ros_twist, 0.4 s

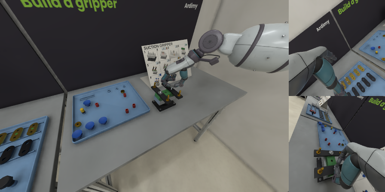R 626 -284 118, 1 0 -100, 40 91 0, 7, tips 24 38 133, 27 75 135, 9 55 81. L 505 547 357, 0 0 -100, -100 0 0, 119, tips 21 14 152, 30 -130 154, 6 -130 154. Base. Head -15 42. Camera 238 -22 441, 72 -19 -67, -26 -97 0

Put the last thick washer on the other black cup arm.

right_twist: {linear: {x: 0.000, y: 0.002, z: -0.014}, angular: {x: 0.00, y: 0.00, z: 0.00}}
right_gripper: {position: 0.000}
right_thumb: {thumb_x: 0.000, thumb_y: 0.000, thumb_z: 0.000}
right_index: {index_x: 0.000, index_y: 0.000, index_z: 0.000}
right_middle: {middle_x: 0.000, middle_y: 0.000, middle_z: 0.000}
left_twist: {linear: {x: 0.000, y: 0.000, z: 0.000}, angular: {x: 0.00, y: 0.00, z: 0.00}}
left_gripper: {position: 0.119}
left_thumb: {thumb_x: 0.000, thumb_y: 0.000, thumb_z: 0.000}
left_index: {index_x: 0.000, index_y: 0.000, index_z: 0.000}
left_middle: {middle_x: 0.000, middle_y: 0.000, middle_z: 0.000}
cmd_vel: {linear: {x: 0.000, y: 0.000}, angular: {z: 0.000}}
head: {pan: 0.00, tilt: 0.00}
